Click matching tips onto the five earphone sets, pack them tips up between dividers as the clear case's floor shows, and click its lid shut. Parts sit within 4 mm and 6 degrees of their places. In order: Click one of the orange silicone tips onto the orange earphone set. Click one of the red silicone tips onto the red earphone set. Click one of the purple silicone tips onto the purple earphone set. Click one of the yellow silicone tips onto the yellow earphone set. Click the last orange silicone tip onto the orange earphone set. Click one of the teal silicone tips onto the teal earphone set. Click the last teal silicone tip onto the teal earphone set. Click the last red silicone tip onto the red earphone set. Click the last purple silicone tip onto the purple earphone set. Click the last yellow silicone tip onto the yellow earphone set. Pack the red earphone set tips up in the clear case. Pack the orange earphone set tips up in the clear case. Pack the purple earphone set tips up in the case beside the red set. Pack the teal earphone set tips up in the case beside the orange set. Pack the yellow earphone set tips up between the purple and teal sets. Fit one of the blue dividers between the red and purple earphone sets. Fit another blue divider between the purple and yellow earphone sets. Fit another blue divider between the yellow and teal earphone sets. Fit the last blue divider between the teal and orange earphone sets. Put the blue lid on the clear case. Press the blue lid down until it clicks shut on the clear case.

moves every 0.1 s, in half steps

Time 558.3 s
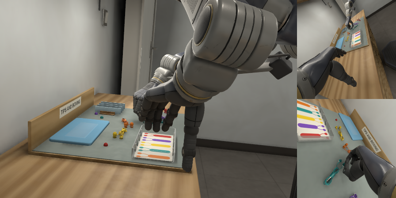C512 R502574501497600498418496444000t517540606i520551607m506544570r490540563l479539556e576508575 L515543363494598519529520407096t515512623i521394624m504394625r487393622l472396602e516469394

R502512502t502512494i502489494m500500498r500501498l500501499
Rt503518489i503484489m500500497r500501498l500501498
Rr500500497
Rm500500497r500500497l500501498
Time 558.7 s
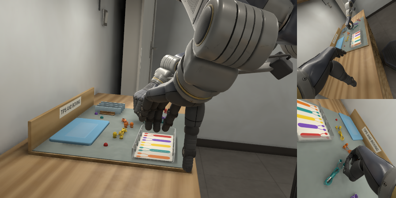C512 R502574501497600498418496444000t517540605i520550606m506544567r490541560l479540554e576509575 L515543363494598519529520407096t515512623i521394624m504394625r487393622l472396602e516469394

hold
R502500502t502512493i502491493m500500501r500500501l501500500
R502492502t501500499i499503499r500498503l501499504
R502490502t500492501i498512501m500500507r500499506l500499504
